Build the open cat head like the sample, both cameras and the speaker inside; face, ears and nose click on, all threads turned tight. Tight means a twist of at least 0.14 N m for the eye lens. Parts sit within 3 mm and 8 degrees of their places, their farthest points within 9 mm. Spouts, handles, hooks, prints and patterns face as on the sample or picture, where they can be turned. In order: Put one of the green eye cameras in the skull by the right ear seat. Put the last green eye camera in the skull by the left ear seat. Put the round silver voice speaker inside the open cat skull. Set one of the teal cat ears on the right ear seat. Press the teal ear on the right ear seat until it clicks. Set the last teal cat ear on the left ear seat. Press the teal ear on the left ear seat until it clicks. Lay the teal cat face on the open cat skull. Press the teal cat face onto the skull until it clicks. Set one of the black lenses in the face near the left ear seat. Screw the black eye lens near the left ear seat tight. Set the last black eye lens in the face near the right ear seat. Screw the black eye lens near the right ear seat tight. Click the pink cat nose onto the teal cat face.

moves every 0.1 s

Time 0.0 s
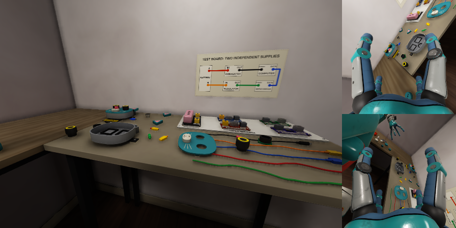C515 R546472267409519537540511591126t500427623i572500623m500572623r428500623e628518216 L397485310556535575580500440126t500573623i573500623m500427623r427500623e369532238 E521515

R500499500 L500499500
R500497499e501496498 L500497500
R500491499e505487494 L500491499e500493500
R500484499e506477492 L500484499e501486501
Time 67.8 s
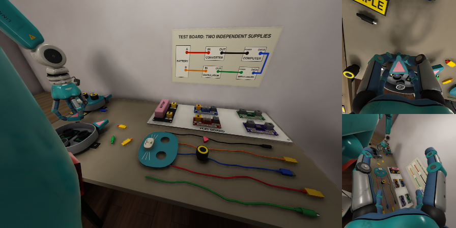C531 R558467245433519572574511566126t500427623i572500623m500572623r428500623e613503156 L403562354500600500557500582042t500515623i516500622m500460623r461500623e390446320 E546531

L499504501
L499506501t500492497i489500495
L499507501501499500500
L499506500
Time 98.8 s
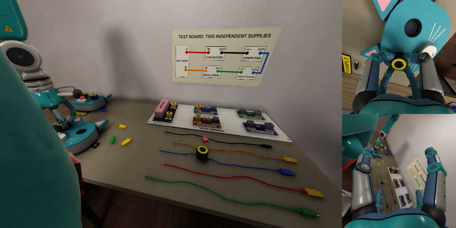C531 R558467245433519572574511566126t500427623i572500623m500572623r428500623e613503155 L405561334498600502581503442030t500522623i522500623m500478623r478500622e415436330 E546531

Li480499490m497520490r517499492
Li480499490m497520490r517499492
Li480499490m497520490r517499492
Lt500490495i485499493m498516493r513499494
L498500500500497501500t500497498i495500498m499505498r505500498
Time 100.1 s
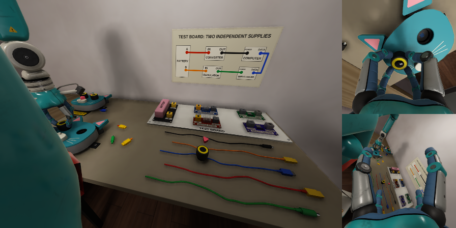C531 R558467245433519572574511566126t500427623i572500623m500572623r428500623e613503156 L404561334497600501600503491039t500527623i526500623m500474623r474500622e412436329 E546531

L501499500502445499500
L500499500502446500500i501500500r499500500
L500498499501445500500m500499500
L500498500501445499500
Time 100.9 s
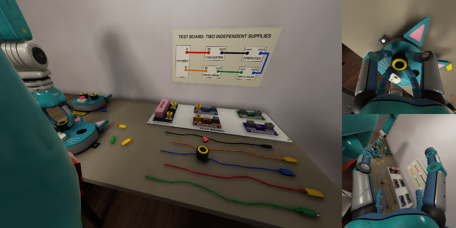C531 R558467245433519572574511566126t500427623i572500623m500572623r428500623e613503156 L405561334498600502502498600041t500528623i527500623m500473623r473500623e410436327 E546531

L500499499501446499500
L499499499501445499500
L500499500500445500500
L500499500500446500500
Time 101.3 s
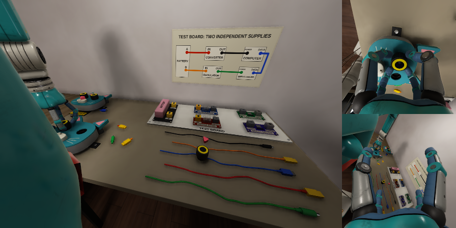C531 R558466245433519572574511566126t500427623i572500623m500572623r428500623e614503156 L405561334498600501428498569041t500528623i527500623m500473623r473500623e409436327 E546531

L500499500501446500500
L500499500501445499500
L500499500501447499500t500497500i496500500m500504500r503500500
L499499500501456500500t500496500m500505500
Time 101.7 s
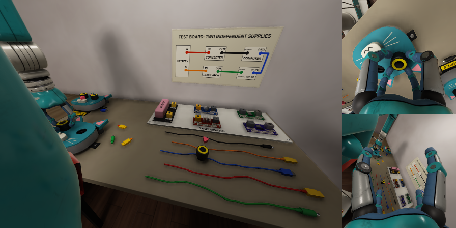C531 R558466245433519572574511566126t500427623i572500623m500572623r428500623e613503156 L405561334499600502400499496040t500527623i526500623m500473623r474500623e408436327 E546531

L500499500500469500500i495500500m500505500r504500500
L500499499500494500500t500496501i495500500m500505500r504500501
L500499500500519500500t500501501i501500500m500500499
L500499500499538500500t500498499i495500498m500505498r504500499
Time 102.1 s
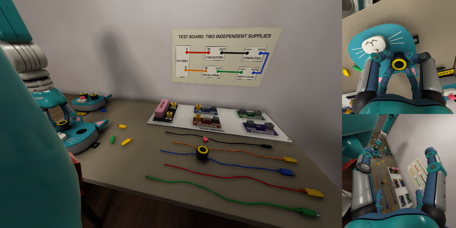C531 R558467245433519572574511566126t500427623i572500623m500572623r428500623e613503156 L405561334498600502402499483034t500524624i524500624m500477624r476500624e407436326 E546531

L499499500499548500500t500492496i487500495m500513495r511500495
L499499499500552500500t500490496i484500494m500515494r513500494
L500499499500553500500
L499499499499553501500t500490496i484500493m500515493r514500493
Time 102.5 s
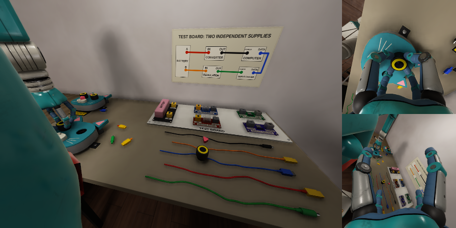C531 R558466245433519572574511566126t500427623i572500623m500572623r428500623e613503156 L405561334499600502416498555031t500523623i523500623m500478623r478500623e408436327 E546531

L499499500499553501500t500491496i485500493m500514494r513500494
L499499500499553500500t500492497i486500494m500513495r512500495
L499498499500552500500t500491496i484500493m500515494r514500494
L499498499500552500500t500492497i486500494m500513495r512500495
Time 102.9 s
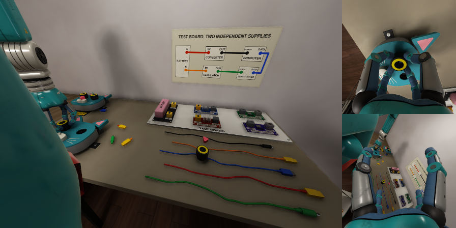C531 R558467245433519572574511566126t500427623i572500623m500572623r428500623e613503155 L405561334498600501480498598031t500523622i522500623m500478623r478500622e409436327 E546531

L499499500499553501500
L499499500499553501500
L499499500499553500500
L499499499499553500500
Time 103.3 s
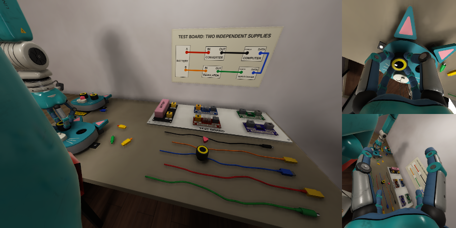C531 R558467245433519572574511566126t500427623i572500623m500572623r428500623e613503155 L405561334498600501556500583031t500523622i522500623m500478623r478500622e410436328 E546531

L499499499499553500500m500514494r513500494
L499499500499552500500m500513495r512500495
L499498500499553500500
L499498500500553501500
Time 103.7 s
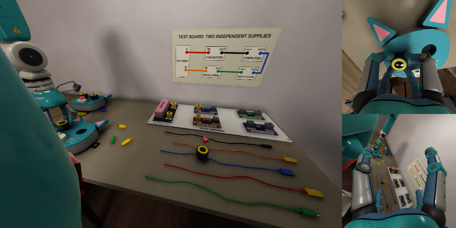C531 R558467245433519572574511566126t500427623i572500623m500572623r428500623e613503155 L405561334498600502598502518031t500523623i522500623m500478623r478500622e411436328 E546531

L499499500500553501500
L499499500499553501500
L498499500499553501500t500491496i484500493m500515493r514500494
L498499500499553500500t500489495i483500492m500517492r516500492e505501502
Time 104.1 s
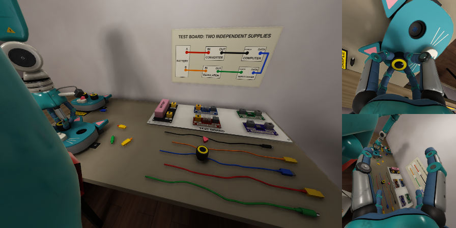C531 R558467245433519572574511566126t500427623i572500623m500572623r428500623e613503156 L405561334498600502582503443031t500523622i522500623m500478623r478500622e416437331 E546531

L499499500498552500500t500488495i481500491m500519491r518500492e497500499
L499499500499552501500e497500499
L499498500499553501500
L499498500499554501500t500490495i483500492m501517492r515500492e502500501
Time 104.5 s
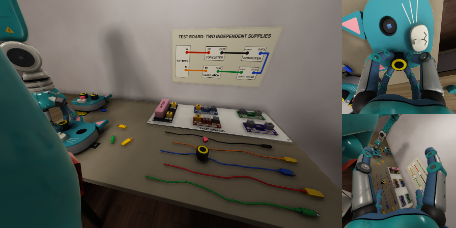C531 R558466245433519572574511566126t500427623i572500623m500572623r428500623e613503156 L405561334498600502517502402031t500523622i522500623m500478623r478500623e416436330 E546531

L498499500499551501500t500488495i481500491m501519491r517500491
L498499500499543500500e508502503
L498498500499532501500
L498498500500517501500m501519491
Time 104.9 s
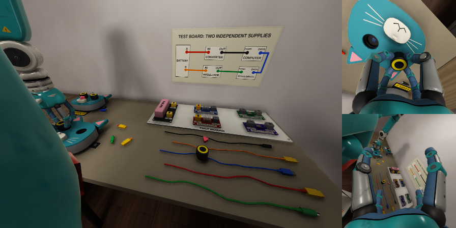C531 R558466245433519572574511566126t500427623i572500623m500572623r428500623e613503156 L405561334499600502455501411031t500523622i522500623m500478623r478500622e419437332 E546531

L499499500500506500500
hold
L498498500
L498498500500499501500
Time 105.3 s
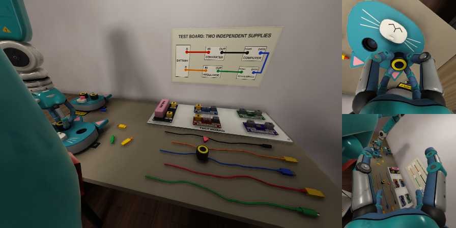C531 R558466245433519572574511566126t500427623i572500623m500572623r428500623e614503156 L405561334499600502450501414031t500522622i522500623m500478623r478500622e419437332 E546531

hold
hold
L498499500500497501500t500491496i485500494m501514494r513500494
L498498500500495500500t500497499i495500498m500505498r505500498
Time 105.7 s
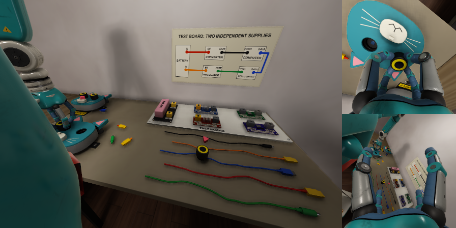C531 R558466245433519572574511566126t500427623i572500623m500572623r428500623e613503156 L405561334499600502450501413031t500523622i522500623m500478623r478500622e420437332 E546531

L498498500500493500500t500501500i501500500m500499500r499500500
L499499500500491500500t500502500i502500500m500498500r498500500
L499499499500483501500t500503500i502500500m500498500r497500500
L500499500501473500500t500502500r498500500
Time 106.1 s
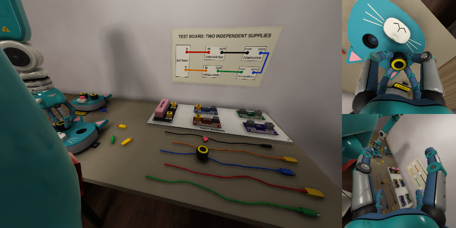C531 R558466245433519572574511566126t500427623i572500623m500572623r428500623e613503156 L405561334498600502464501407036t500525623i525500623m500476623r476500623e417436331 E546531

L500499500501460500500t500501500
L500499500501450500500t500499500
L500499499501446499500
L500499500501446499500
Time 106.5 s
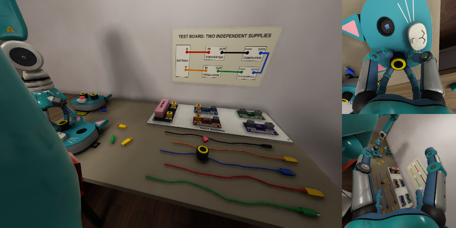C531 R558466245433519572574511566126t500427623i572500623m500572623r428500623e614503156 L405561334498600502531503405037t500525623i526500623m500475623r475500623e412436329 E546531

L500499500501445500500
L499499500501445500500t500501500i501500500m500498500
L500499499501446500500r499500500
L500499500501446500500
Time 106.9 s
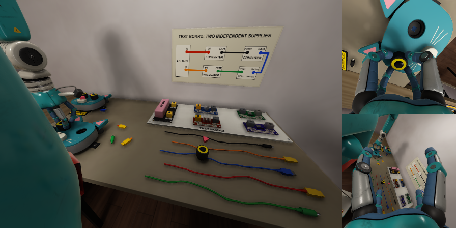C531 R558466245433519572574511566126t500427623i572500623m500572623r428500623e613503156 L405561334498600502591503458038t500526623i527500623m500474623r474500623e411436328 E546531

L500498500501446500500
L500498500501445499500t500501500m500499500r499500500
L500499499501445499500
L500499500501446500500
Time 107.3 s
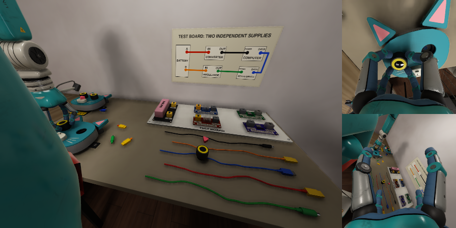C531 R558466245433519572574511566126t500427623i572500623m500572623r428500623e614503156 L405561334498600502593501538040t500527623i527500623m500473623r473500623e409436327 E546531

L500499500501446500500
L500499500501446500500
L500499499501445500500
L500499499501446500500
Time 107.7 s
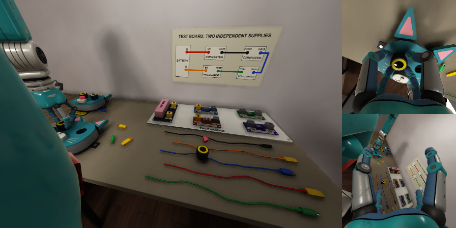C531 R558466245433519572574511566126t500427623i572500623m500572623r428500623e614503156 L405561334498600502536499593041t500527623i527500623m500473623r473500623e409436327 E546531

L500499500501446500500
L500499500501445499500
L500499500501446499500
L500499500501446499500
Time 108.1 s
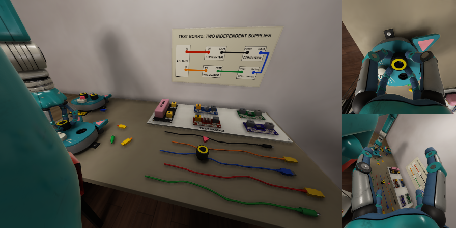C531 R558466245433519572574511566126t500427623i572500623m500572623r428500623e614503156 L405561334498600502457498590041t500527623i527500623m500473623r473500623e408436327 E546531

L499499500500446500500
L500499500500446500500
L500499500501445500500
L500499500501447499500t500497500i496500500m500504500r503500500
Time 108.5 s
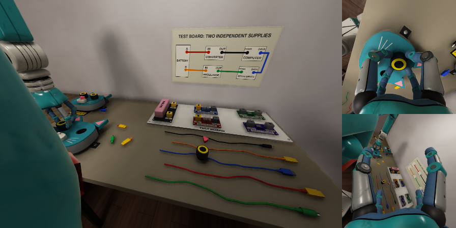C531 R558466245433519572574511566126t500427623i572500623m500572623r428500623e613503156 L405561334498600502405497530041t500527623i527500623m500473623r473500623e407436326 E546531

L499499500501456499500t500496500i495500500m500505500r504500500e492500497
L500499500500469500500m500505500r504500500
L500499499500494500500t500496500i499500500m500505500r504500500
L500499500500519500500t500501500i501500500m500505500r504500500
